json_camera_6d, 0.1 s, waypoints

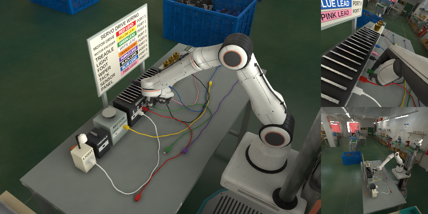R -37 -15 1528, -21 62 76, 55 -57 62, 3, tips 22 48 176, 23 80 178, 10 64 88, -15 62 79, -31 59 72. Base. Camera 1095, -1 -74 -67
{"arm": {"position": [-0.037, -0.015, 1.528], "rotation": [-0.811, -0.541, 0.222, 0.547, -0.567, 0.617], "gripper": 0.003, "thumb": [0.022, 0.048, 0.176], "index": [0.023, 0.080, 0.178], "middle": [0.010, 0.064, 0.088], "ring": [-0.015, 0.062, 0.079], "little": [-0.031, 0.059, 0.072]}, "base": [0.000, 0.000, 0.000]}

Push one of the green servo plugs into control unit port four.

{"arm": {"position": [-0.041, -0.014, 1.528], "rotation": [-0.811, -0.541, 0.222, 0.547, -0.567, 0.616], "gripper": 0.000, "thumb": [0.024, 0.057, 0.174], "index": [0.024, 0.071, 0.175], "middle": [0.010, 0.064, 0.089], "ring": [-0.015, 0.061, 0.079], "little": [-0.030, 0.059, 0.072]}, "base": [0.000, -0.001, 0.000]}
